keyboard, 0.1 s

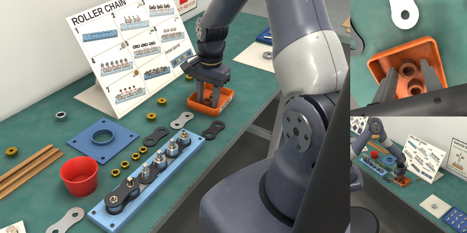R 95 569 827, 0 100 -1, -81 1 58, 40. Base. Camera 593, 0 61 80, 100 0 0

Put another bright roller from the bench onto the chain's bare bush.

> a1 r6
